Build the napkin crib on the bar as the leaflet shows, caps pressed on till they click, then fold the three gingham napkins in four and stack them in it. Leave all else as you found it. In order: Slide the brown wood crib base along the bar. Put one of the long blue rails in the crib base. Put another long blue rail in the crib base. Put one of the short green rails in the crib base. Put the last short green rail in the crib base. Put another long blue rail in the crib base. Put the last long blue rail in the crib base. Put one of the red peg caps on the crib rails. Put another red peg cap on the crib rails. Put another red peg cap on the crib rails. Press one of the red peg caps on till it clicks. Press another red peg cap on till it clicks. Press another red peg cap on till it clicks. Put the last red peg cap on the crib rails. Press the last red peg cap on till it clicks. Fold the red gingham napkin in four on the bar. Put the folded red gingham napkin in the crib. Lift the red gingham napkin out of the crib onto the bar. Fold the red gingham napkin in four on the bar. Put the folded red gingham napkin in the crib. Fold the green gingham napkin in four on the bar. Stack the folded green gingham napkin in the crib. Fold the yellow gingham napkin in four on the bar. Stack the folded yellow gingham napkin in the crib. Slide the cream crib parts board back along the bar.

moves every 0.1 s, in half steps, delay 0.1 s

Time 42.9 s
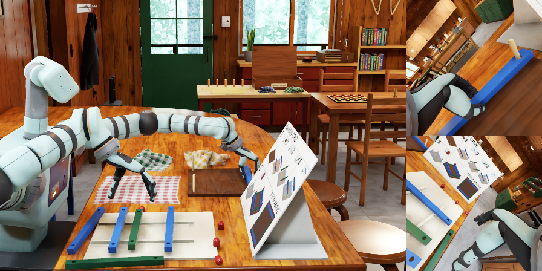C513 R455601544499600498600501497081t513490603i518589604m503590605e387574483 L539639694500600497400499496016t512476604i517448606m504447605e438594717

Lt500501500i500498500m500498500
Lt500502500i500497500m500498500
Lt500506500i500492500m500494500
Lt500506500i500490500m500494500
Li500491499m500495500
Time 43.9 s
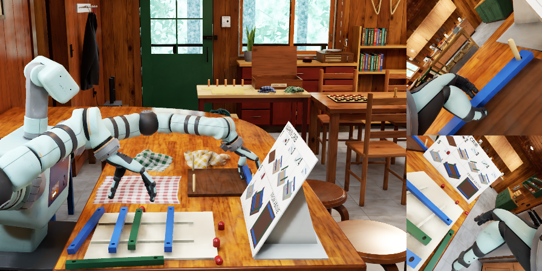C513 R455601544499600498600501497081t513490603i518589604m503590605e387574483 L539639694500600497400499496033t513483604i518437605m504439605e438594717

Lm499499501
hold
hold
L481502462
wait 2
L480484459503512500500m500499500
L480462459
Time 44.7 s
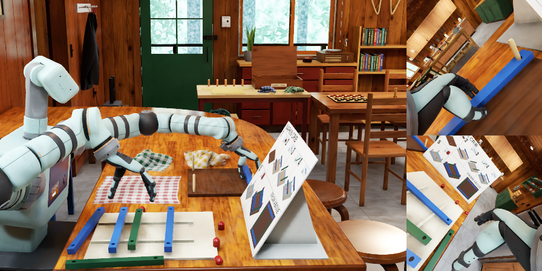C513 R455601543499600498600501497081t513490603i518589604m503590605e387574483 L539639694500600497400499496032t513483604i518438606m503438605e438594717

L481438457503514500500m501500500
L478422455504514501500
L466426448506512499500m500501500
L453440439504510498500
L440462433501508498500
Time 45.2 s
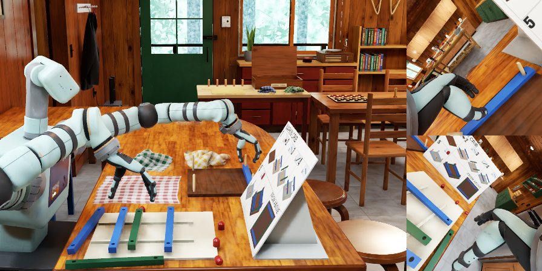C513 R455601544498600498600501497081t513490603i518589604m503590605e387574483 L537622692500600500400500496032t513483604i518438606m503438605e437587716

L429484427500506500500
L428494426
L430496430500504500500
L430498433
L430498433e524496473
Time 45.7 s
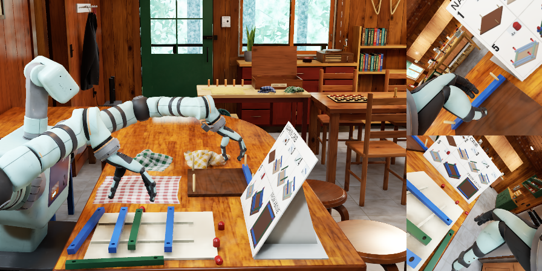C513 R455601544498600498600501497081t513490603i518589604m503590605e387574483 L521617678501600501400501495032t513483604i518438606m503438605e432581722

L429496434
L431496436
L437496437
L442498434
L450500425
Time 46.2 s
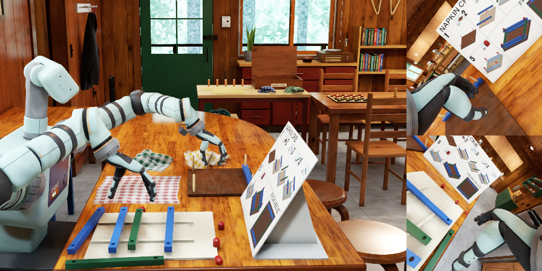C513 R455601544499600498600501497081t513490603i518589604m503590605e387574483 L504616660501600501400501496032t513483604i518438606m503438605e430576722

L459502419
L465502418
L465502418
L465502418
L462502419
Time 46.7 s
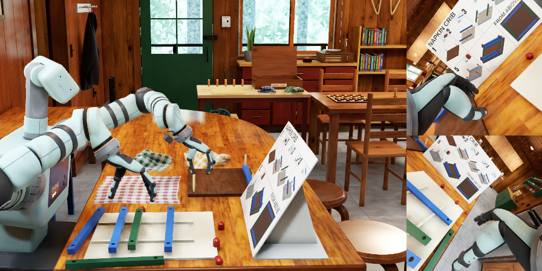C513 R455601543498600498600501497081t513490603i518589604m503590605e387574483 L494617638500600501400500496032t513483604i518438606m503438605e437572710

L462502419
L465502418
L465504418
L465502418
L462502419
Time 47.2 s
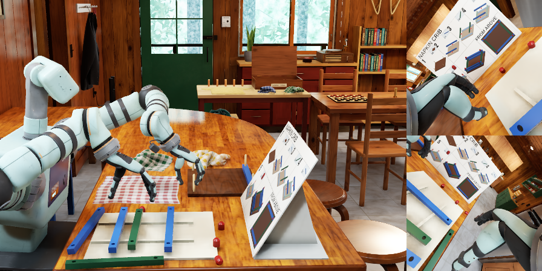C513 R455601543498600498600501497081t513490603i518589604m503590605e387574483 L486618616500600501400500496032t513483604i518438606m503438605e444566691

L464502420
L464506423
L464512423
L466526427
L471542435
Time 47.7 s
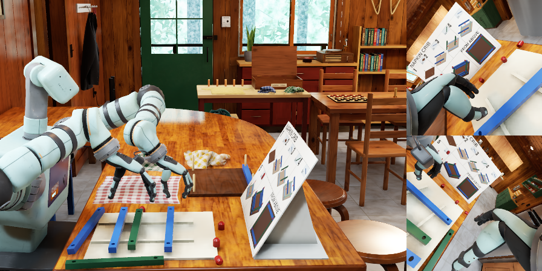C513 R455601543499600498600501497081t513490603i518589604m503590605e387574483 L478620594500600502400500496032t513483604i518438606m503438605e446563669

L478550452
L484550471
L489540487
L492528497
L493514500
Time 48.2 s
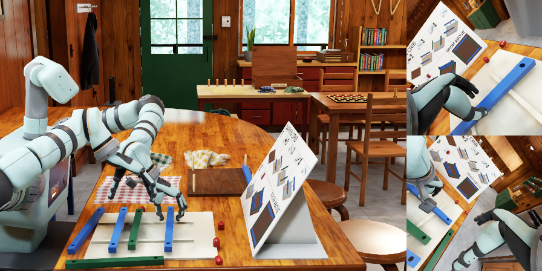C513 R455601543498600498600501497081t513490603i518589604m503590605e388575483 L475633584500600501400500496032t513483604i518438606m503438605e447569656

hold
hold
hold
hold
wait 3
L492518501497500500500
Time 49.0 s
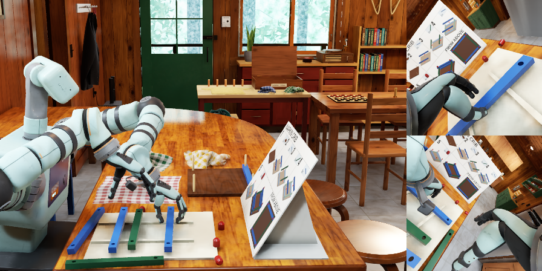C513 R455601543499600498600501497081t513490603i518589604m503590605e387574483 L475634584500600501400500496032t513483604i518438606m503438605e447570656

L492534501
L493526503
hold
hold
hold
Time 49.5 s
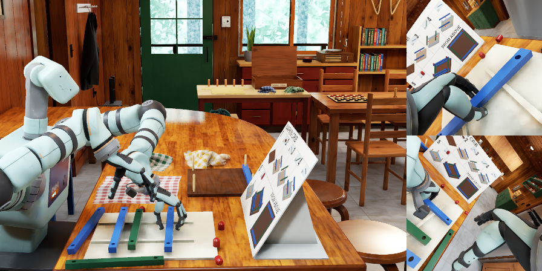C513 R455601543499600498600501497081t513490603i518589604m503590605e387574483 L474639585500600500400500496032t513483604i518438606m503438605e448573656

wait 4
L492498501t500495500i500506500m500505500
hold
Li500507500m500505500
L494500501t500496500i500507500m500506500
Lt500496500i500507500m500506500
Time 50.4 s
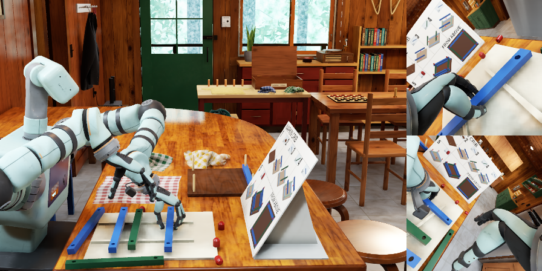C513 R455601543499600498600501497081t513490603i518589604m503590605e387574483 L474638585500600500400500496023t513479604i518444606m503443605e448573656

Li500507499m500506499
Lt500501500i500501499m500504500
Lt501489497i500508497m500503498
Lt502478493i499514495m501505498
Lt503470488i499519492m501508496
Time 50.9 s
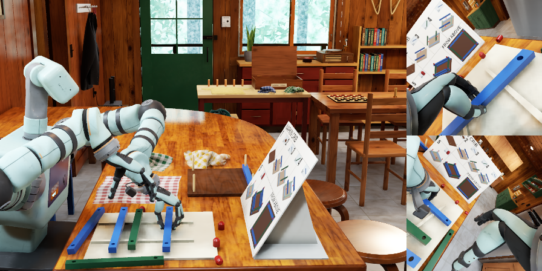C513 R455601543499600498600501497081t513490603i518589604m503590605e387574483 L474638585500600500400500496017t513478605i518449605m503449606e448573656

Lt503472488
Lt503472488i497519492m500510496
hold
Lt506472488i492516493m500511495
hold
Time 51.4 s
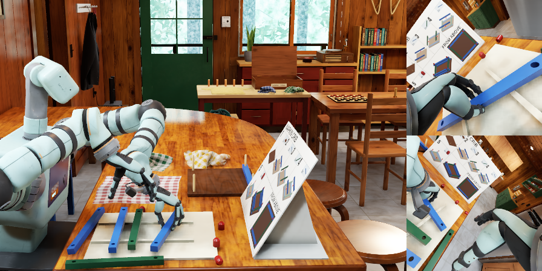C513 R455601543499600498600501497081t513490603i518589604m503590605e387574483 L474639585500600500400500496014t510477604i525453605m504447606e448573656

L494490501
L494470501t508471488i492516492
L495450507e507510517
L497434518t509471488
L500436537
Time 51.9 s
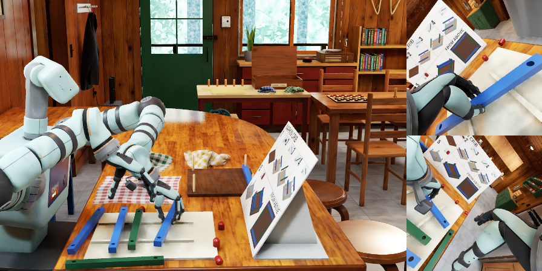C513 R455601543499600498600501497081t513490603i518589604m503590605e387574483 L475632585500600500400500496014t511477604i520451605m504449605e448570658

L504452560m500508497
L508466575
L510472579
L510472579
L511470577t502471487m500505497
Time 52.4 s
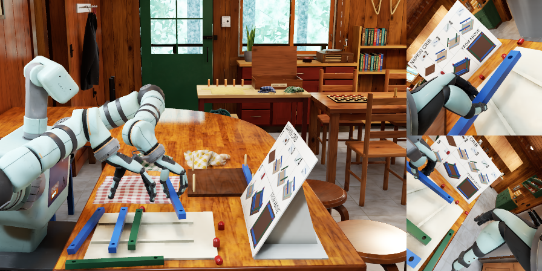C513 R455601543499600498600501497081t513490603i518589604m503590605e387574483 L477620601500600500400500496014t517477604i517450606m504451604e446563675

L509474577
L506482581
L507490583t501472488
L507496583
L505500582e491548565
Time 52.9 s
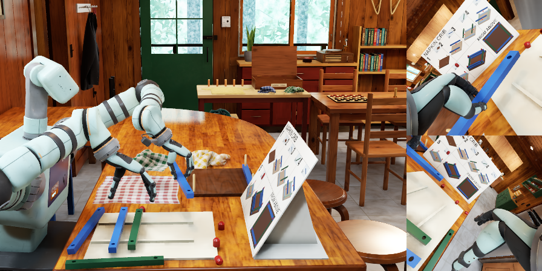C513 R455601543499600498600501497081t513490603i518589604m503590605e387574483 L481614624500600499400500497013t517476604i517449606m504451604e440563698

L503500581
L504502584t500472489i499521491
L504500584
L503500581
L503500581
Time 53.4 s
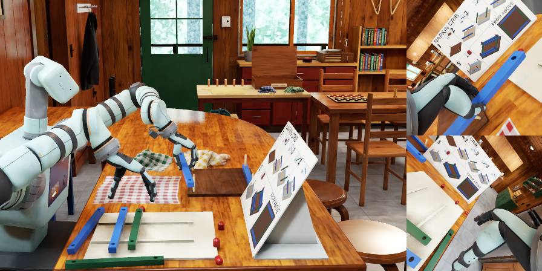C513 R455601544499600498600501497081t513490603i518589604m503590605e387574483 L484615647500600499400500497014t514476604i519449606m504450605e429569718

L505500582
L507500583500498500500
L504500584
L504502584t505471488m500508497
L505502582
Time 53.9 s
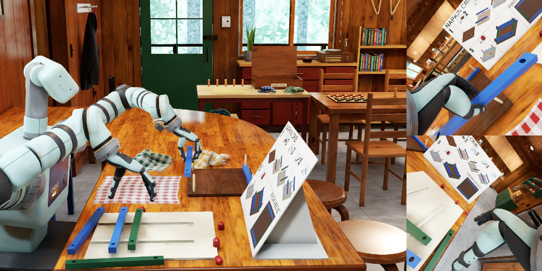C513 R455601544499600498600501497081t513490603i518589604m503590605e387574483 L486615670500600499400500496014t512476604i520450606m504449605e414573733

L505502582
L504508574
L502520556
L500528534t506471488
L497528515
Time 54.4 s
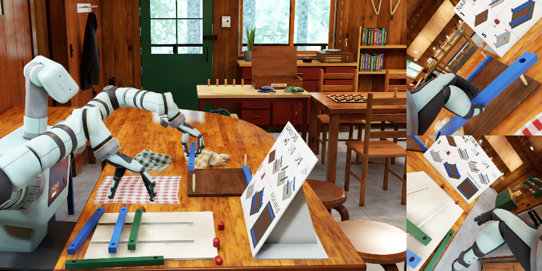C513 R455601544499600498600501497081t513490603i518589604m503590605e387574483 L488618690500600499400500496014t512476604i520450606m504449605e401575739

L498518503
L496508499
hold
L496498499t507471488
hold
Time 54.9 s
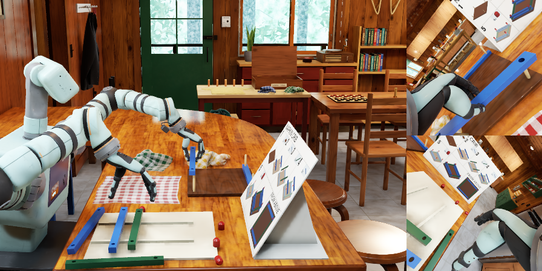C513 R455601544499600498600501497081t513490603i518589604m503590605e387574483 L488622692500600499400500496014t512476604i520450606m504449605e400576740

hold
hold
hold
hold
hold
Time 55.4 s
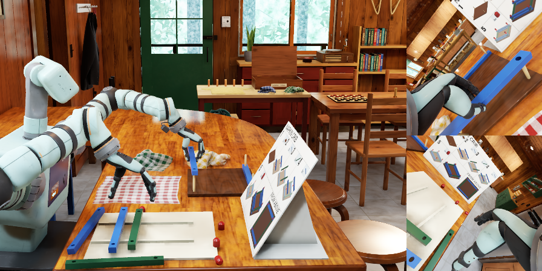C513 R455601544499600498600501497081t513490603i518589604m503590605e387574483 L488622692500600499400500496014t515476605i520450606m504450605e400576740

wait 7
Lt505471487i497521490
hold
L497500500
L497502500498502499500t503471487i501520491m500505498
L499502502497504500500
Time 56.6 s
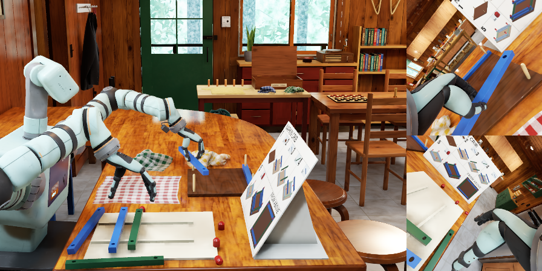C513 R455601544499600498600501497081t513490603i518589604m503590605e387574483 L489622692500600499400500496013t518476604i514449606m503452604e400576740

L499500502496504499500t499472488i503520492
L499502502496504499500
Lt497473488i504521491
L496502502497502500500
Lt496474488
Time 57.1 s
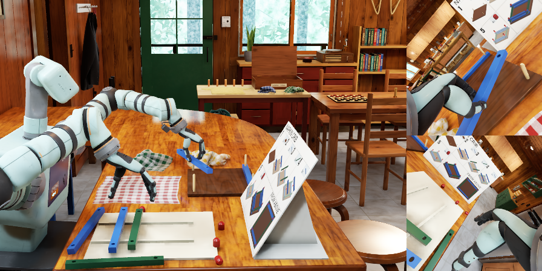C513 R455601544499600498600501497081t513490603i518589604m503590605e387574483 L489623692500600496400500499012t518474604i513448606m503451605e400577740

hold
hold
Lt497474489i504523491
hold
hold
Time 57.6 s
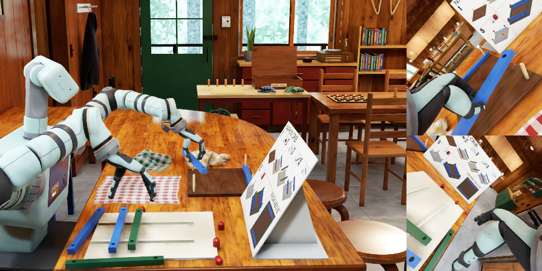C513 R455601544499600498600501497081t513490603i518589604m503590605e387574483 L489623693499600496400499500013t515474604i514448606m503450605e399577740

hold
hold
Lt501474489i502522490m501508497
hold
hold
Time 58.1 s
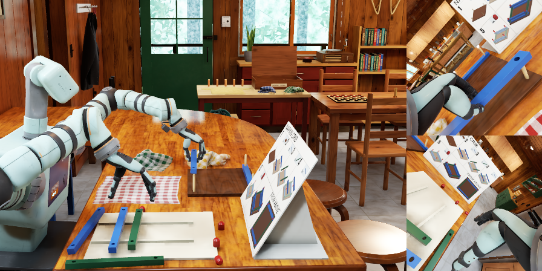C513 R455601544499600498600501497081t513490603i518589604m503590605e387574483 L489623692499600496400499500014t510475604i516449606m503448606e399577740

Lt504475490i499518492
Lt505479493i499515494m500508497
Lt506481494i501514495
Lt507483495i503513496m500506498
Lt506484495i500511496
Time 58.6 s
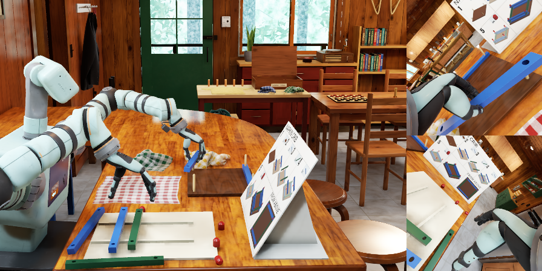C513 R455601544499600498600501497081t513490603i518589604m503590605e387574483 L489623692499600496400499500014t508476604i518450606m504448606e399577740

Li499510496m500505498
Lt504485496i499510496
Lt504486496
hold
Lt504486496i499510497m500504498
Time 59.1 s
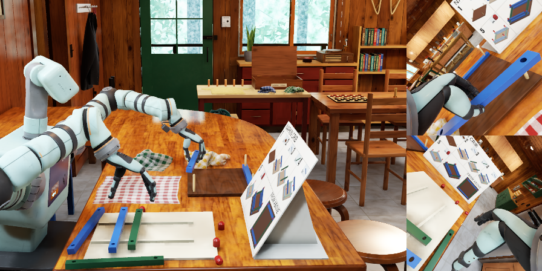C513 R455601544499600498600501497081t513490603i518589604m503590605e387574483 L489623692499600496400499500015t511476604i518450606m504448606e399577740

hold
hold
L497498500
L497496500501500498500i499510496
L496496499504500498500
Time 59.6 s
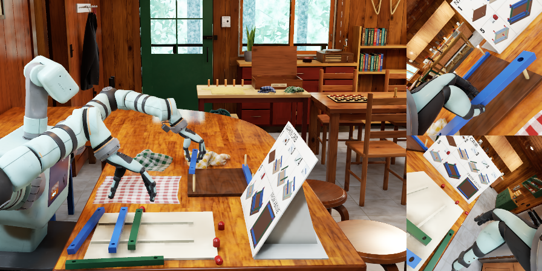C513 R455601544499600498600501497081t513490603i518589604m503590605e387574483 L489623693499600496400499500015t512476604i518449606m504448606e400577740

L494494501506500499500
L494494501504498501500
L496496499504496501500
L496498499503496500500t504487497
L496500499501496498500
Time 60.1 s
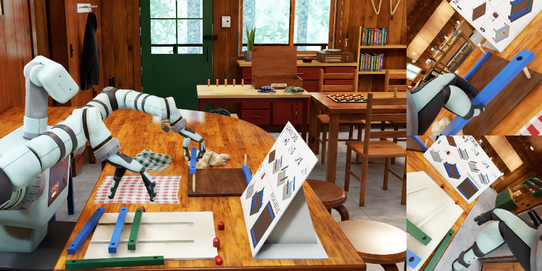C513 R455601544499600498600501497081t513490603i518589604m503590605e387574483 L489622692499600500400499498015t512476604i518449606m504448606e401576740

L496500499500494500500
L496500499500494500500
L496500499500494500500
L496500499500494500500
L497500498500494500500
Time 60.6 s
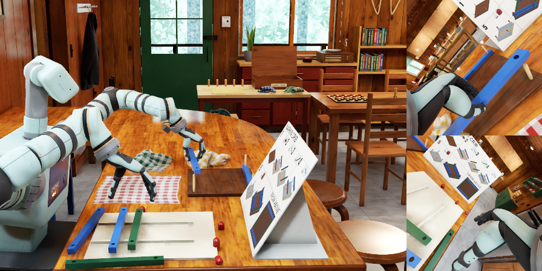C513 R455601544499600498600501497081t513490603i518589604m503590605e387574483 L489622692499600501400499492015t514477605i518449606m504449605e402576739

L497500498500494500500
L496500499
L496500499498496499500
Lt501486496m500502500
L496500499501498498500
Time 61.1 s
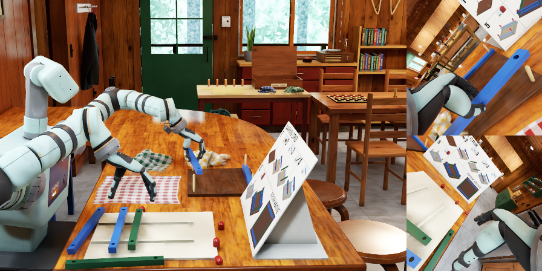C513 R455601544499600498600501497081t513490603i518589604m503590605e387574483 L489622692499600500401499488015t514477605i518449606m504449605e403576739

hold
hold
hold
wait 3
L494500501500502500500
L496500502500504500500
